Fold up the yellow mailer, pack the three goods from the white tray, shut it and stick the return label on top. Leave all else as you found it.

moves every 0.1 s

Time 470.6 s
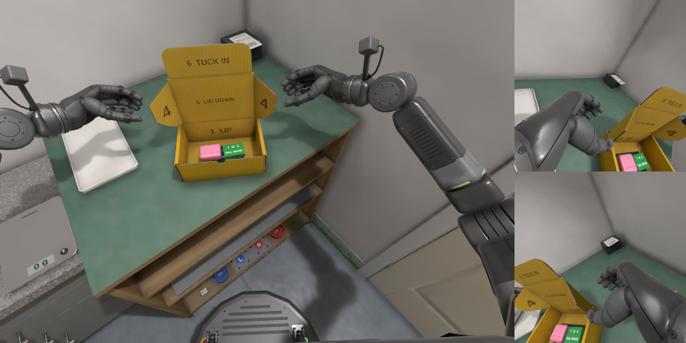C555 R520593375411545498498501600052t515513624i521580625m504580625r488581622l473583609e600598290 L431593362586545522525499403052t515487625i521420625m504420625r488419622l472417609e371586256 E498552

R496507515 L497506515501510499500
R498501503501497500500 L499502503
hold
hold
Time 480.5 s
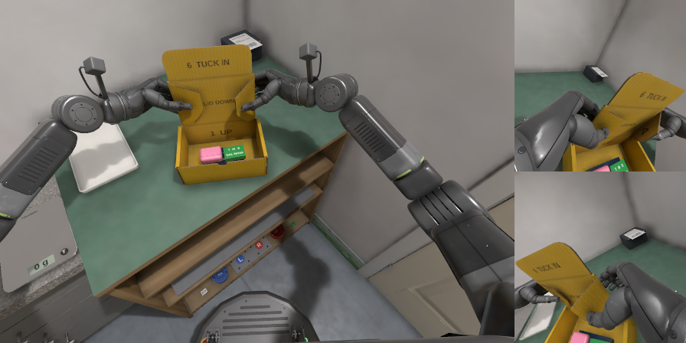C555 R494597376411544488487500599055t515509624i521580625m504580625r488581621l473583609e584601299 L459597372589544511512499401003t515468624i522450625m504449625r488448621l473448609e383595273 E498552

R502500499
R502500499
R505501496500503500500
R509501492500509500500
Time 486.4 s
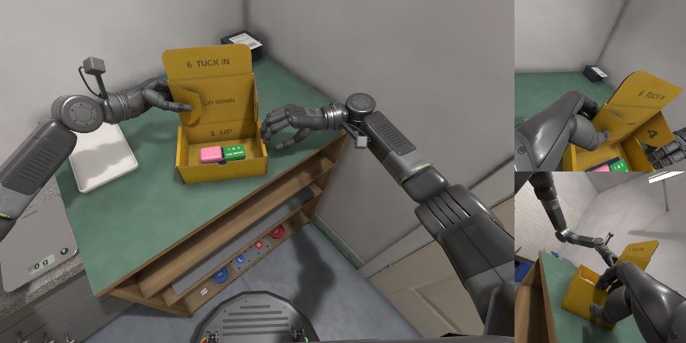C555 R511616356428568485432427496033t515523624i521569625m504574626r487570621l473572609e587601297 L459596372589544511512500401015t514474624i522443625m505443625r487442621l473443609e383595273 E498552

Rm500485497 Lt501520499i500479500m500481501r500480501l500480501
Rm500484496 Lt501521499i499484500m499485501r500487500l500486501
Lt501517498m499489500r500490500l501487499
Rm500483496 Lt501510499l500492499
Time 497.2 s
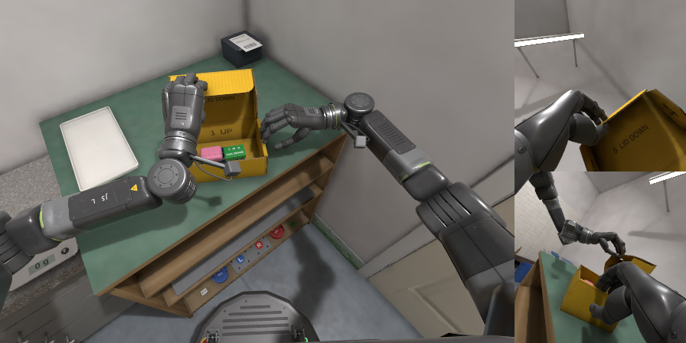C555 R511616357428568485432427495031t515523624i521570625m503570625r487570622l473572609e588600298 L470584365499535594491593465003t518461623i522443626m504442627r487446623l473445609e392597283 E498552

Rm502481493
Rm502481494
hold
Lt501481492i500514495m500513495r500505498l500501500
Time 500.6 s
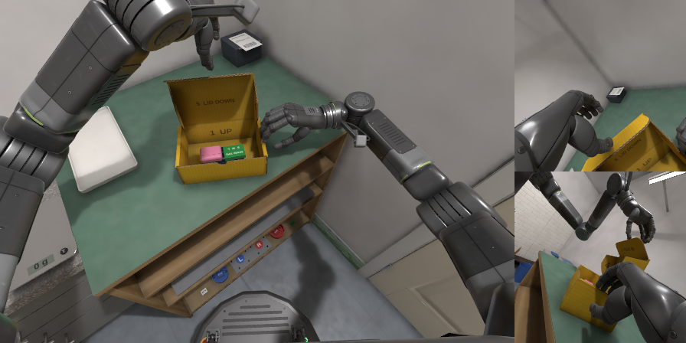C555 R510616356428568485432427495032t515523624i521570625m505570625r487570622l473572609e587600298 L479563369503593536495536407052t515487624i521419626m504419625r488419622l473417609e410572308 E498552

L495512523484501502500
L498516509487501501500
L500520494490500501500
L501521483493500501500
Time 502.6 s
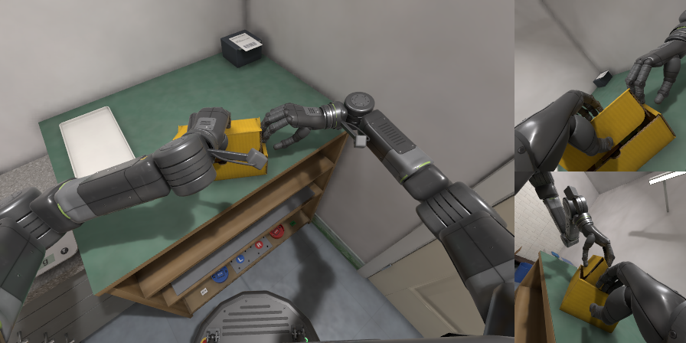C555 R510616356428568485432427495031t515523624i521570625m504570625r487570622l473572609e587601298 L482606348502590544495544410051t515486625i521419626m504420625r488424622l473422609e402596293 E498552

L506511488495500500500
L509505489487500500500t500496499
L509504489484501501500i500503500m500502500
L505506490482501502500t500505500i500501500m500501500r500495500l500495500
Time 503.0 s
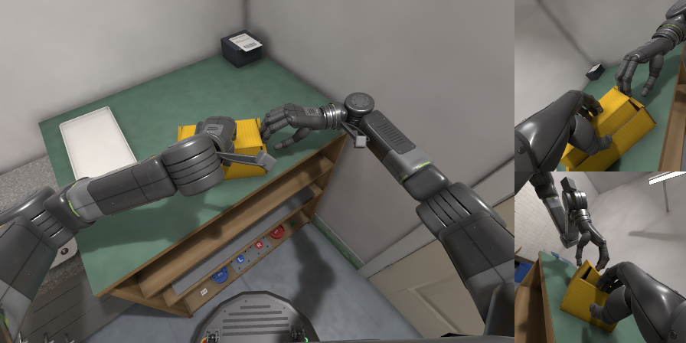C555 R510616356428568485432427495032t515523624i521570625m504570625r487570622l473572609e587600298 L485608343502595531495531405047t515482624i521420626m504419625r488424622l473422609e407598294 E498552

L502508492481500501500
L500512494482500501500
L500514496485500501500
L499511498491500500500m500502500
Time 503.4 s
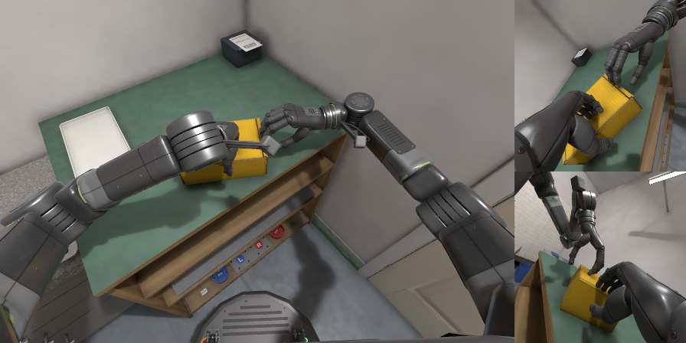C555 R510616356428568485432427495032t515523624i521570625m504570625r487570622l473572609e587600298 L486612339500600506494506400052t515487624i521420626m504419626r488419622l473417609e411598296 E498552

hold
hold
R501507499 L499494500t500497500i500503500m500504500r500503500l499502500
R502501499 L497484501500501500500t500491500i500509500m500509500r500509500l499507500
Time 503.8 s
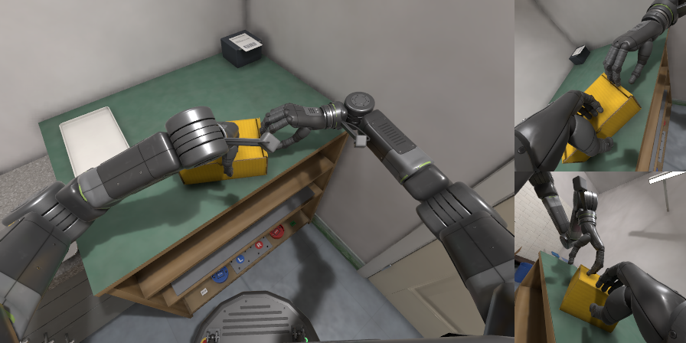C555 R511616356428568485432427495031t515523624i521570625m504570625r487570622l473572609e588600298 L486612339500600504494504400051t515486624i521420626m504420626r488420622l473417609e411598297 E498552

R503495499m501482494 L491477503501505500500t500488500i500512500m500512500r500512500l500511500e500485510
R502491499499501496500 L483477505502511499500t500489500i500512500m500512500r500512500l500511500
R497487499500505493500m500492497 L470479508503518499500t500495500i500506500m500506500r500506500l500506500
R491481500501511490500m500510504 L460481510504523498500t500497500i500504500m500504500r500504500l500505500
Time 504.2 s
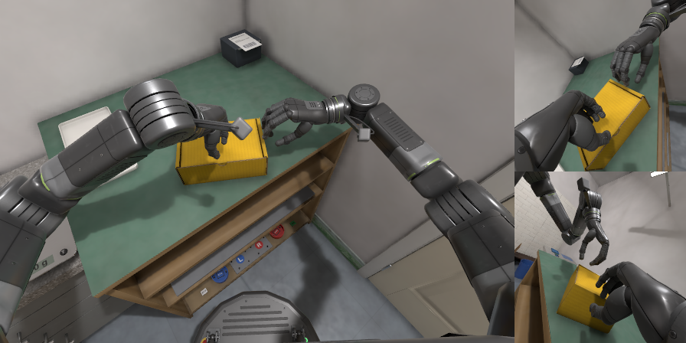C555 R511611356433573488427432499023t515523624i521570625m504553620r487570622l473572609e590598297 L478601341502600507476507403025t515474625i521434626m504433626r488434622l472430609e403592295 E498552

R485478500502517486500m499516505 L455481511505526498500t500498499i500503499
R481478500502522483500m500514504 L455482511505527497500t501489497i500507498m500504499
R478479501503524484500m500508502 L456481512505527498500t500499500i500501500m500501500
R478481502504525488500m500503501 L459483511504525498500t500493499i500503499m500502499
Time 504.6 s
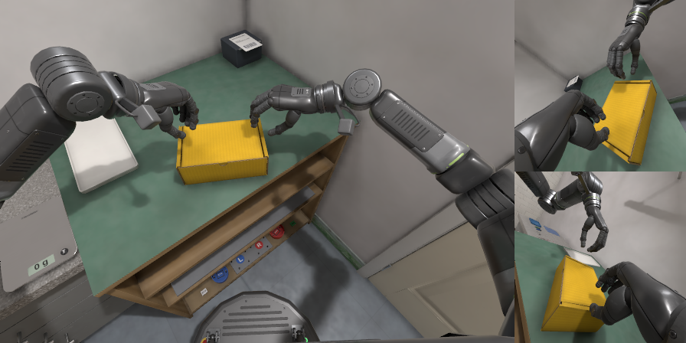C555 R505604358448585506417447518031t515523624i521570625m504569625r487570622l472572609e599590297 L463594346508599511446514417015t516468623i521439625m504436625r488435622l473432609e384585282 E498552

R478485501504523494500 L474489507503516498500t499503501i500496501m500499500
R479488500504522500500 L489497502501507499500
R478491499505520504500
R477493499507519508500e492526491 Lt500502501
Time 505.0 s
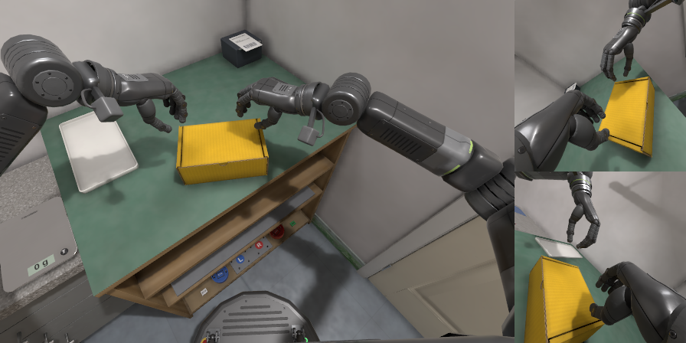C555 R496598359455585528426447541031t515523624i521570625m504570625r487570622l472572609e601585299 L456591348511599512435516426020t515470624i521435625m504436625r488435622l473432609e380583278 E498552

R475495499508519510500e478552483
R474495500509521512500e460570474
R474494501509524513500e446572468
R482496501506519509500
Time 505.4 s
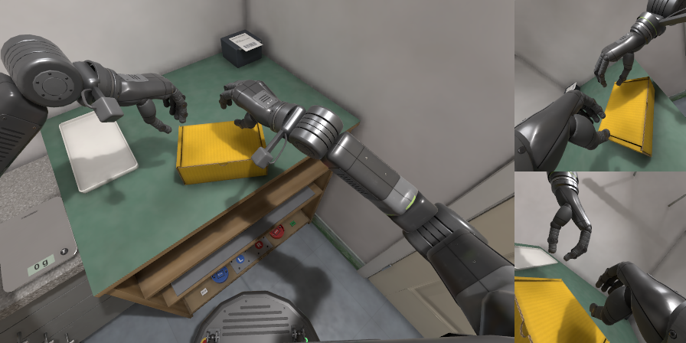C555 R486595360453572550451431553031t515523624i521570625m504570625r487570622l472572609e584609291 L456591348511599512435516426021t515471625i521435625m504436625r488435622l473432609e380583278 E498552

R492499501503509504500
hold
hold
hold
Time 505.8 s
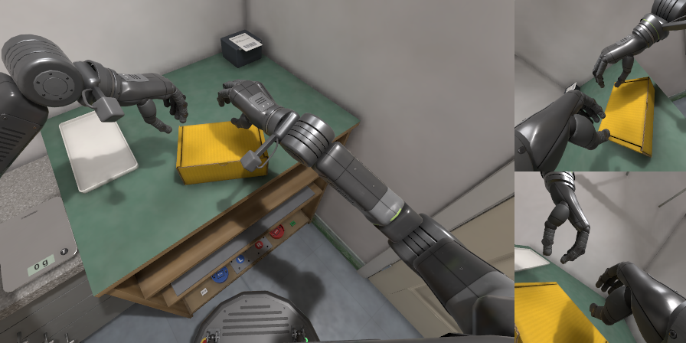C555 R486595361454571553454429554031t515523624i521570625m504570625r487570622l472572609e578614288 L457591348511599512435516426021t515471625i521435625m504436625r488435622l473432609e380583278 E498552

hold
hold
R498501499 L498500498
L498500497
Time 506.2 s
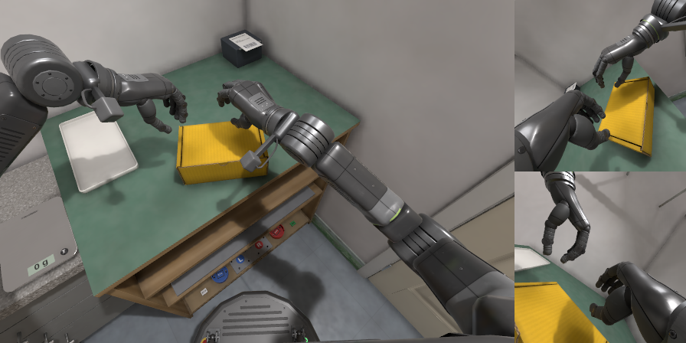C555 R485595361454571553454429554031t515523624i521570625m504570625r487570622l472572609e578614288 L456591348511599512435516426021t515471625i521435625m504436625r488435622l473432609e380583278 E498552

hold
hold
hold
R499501499 B500499501
B503495508
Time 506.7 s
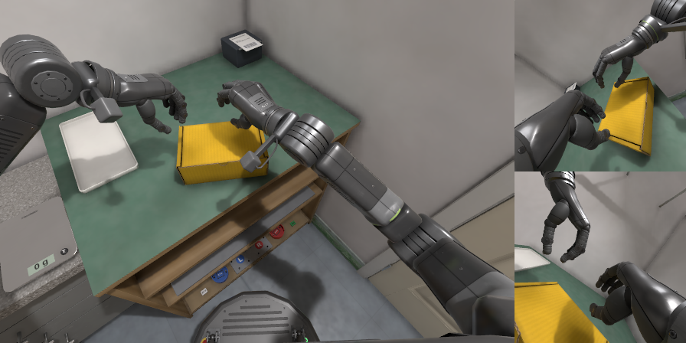C555 R485595361454571553454429554031t515523624i521570625m504570625r487570622l472572609e578614288 L456591348511599512435516426021t515471625i521435625m504436625r488435622l473432609e380583278 E498552

B507489522
B512481537
B516473551
B519468561
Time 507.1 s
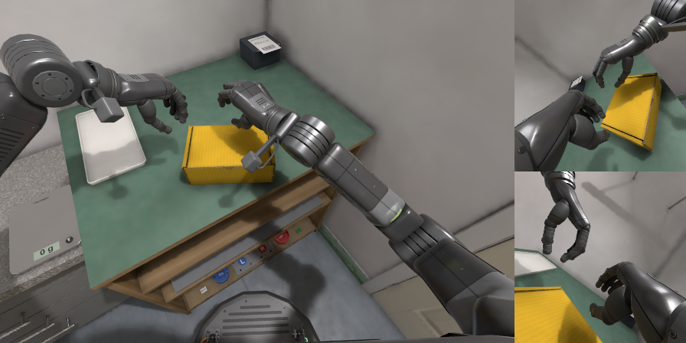C555 R486595360454571553454430554031t515523624i521570625m504570625r487570622l472572609e579614285 L457591347511599512435516426021t515471625i521435625m504436625r488435622l473432609e381583279 E498552

B522465569
L500498495 B524462573
B525460575
B525461574
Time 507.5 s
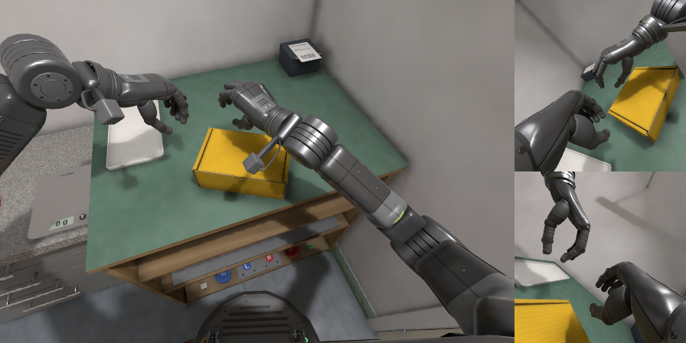C555 R487595359454571553454429554031t515523624i521570625m504570625r487570622l472572609e580614282 L458591346511599512435516426021t515471625i521435625m504436625r488435622l473432609e381582279 E498552

B524463570
B521467563
B517472553
B512479541
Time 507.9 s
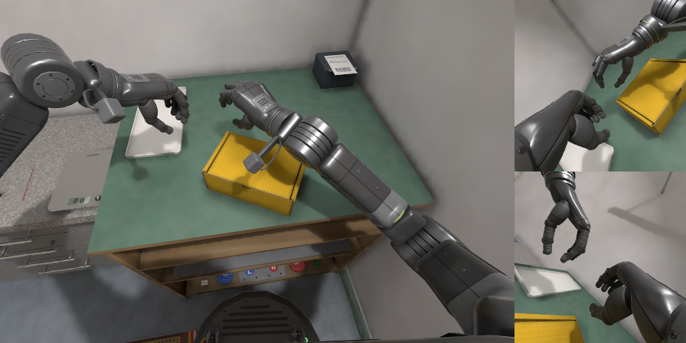C555 R488595360454571554454429553031t515523624i521570625m504570625r487570622l473572609e582614286 L459591347511599513435517426021t515471625i521435625m504436625r488435622l473433609e383582280 E498552

B508486526
B504494512
hold
hold
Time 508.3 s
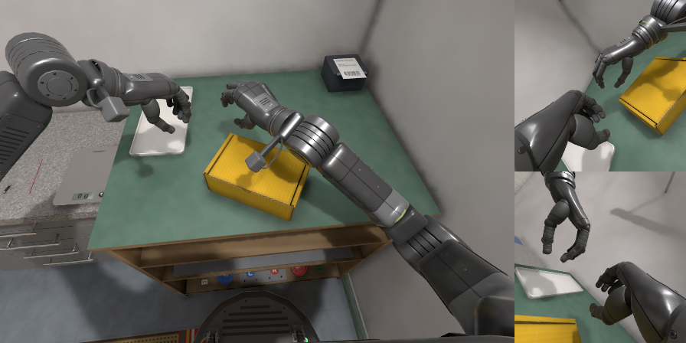C555 R488595360454571553454429554031t515523624i521570625m504570625r487570622l472572609e583614287 L459591347511599512435516426021t515471625i521435625m504436625r488435622l473433609e384582279 E498552

hold
hold
hold
hold
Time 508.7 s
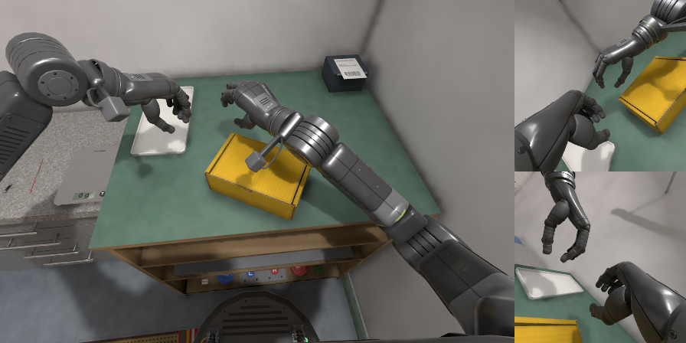C555 R488595361454571553454429554031t515523624i521570625m504570625r487570622l472572609e583614288 L459591348511599512435516426021t515471625i521435625m504436625r488435622l473432609e384583280 E498552

hold
hold
E499499
E485494
E461486
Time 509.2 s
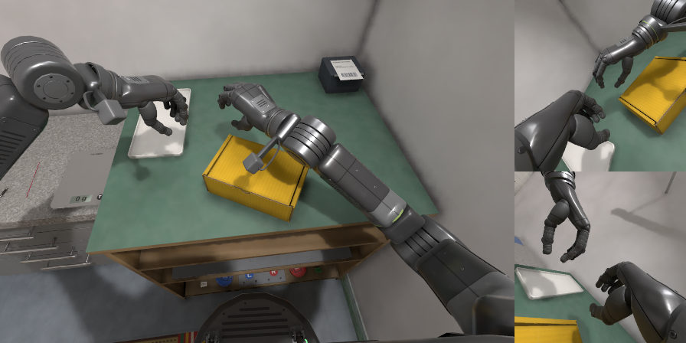C554 R485595360452571552452429552031t515523624i521570625m504570625r487570622l472572609e582614290 L456591346511599513437516424021t515471625i521435625m504436625r488435622l473433609e383583276 E496551

E438478
E434477
E450483
hold
